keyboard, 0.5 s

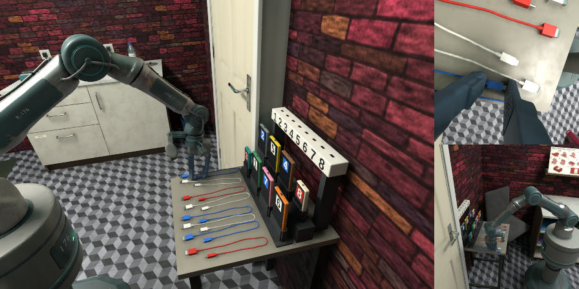R -128 605 760, -11 98 -19, -97 -15 -19, 32. Base. Camera 1360, -3 52 85, 100 6 0

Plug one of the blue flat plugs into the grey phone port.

> f2 s1 x9
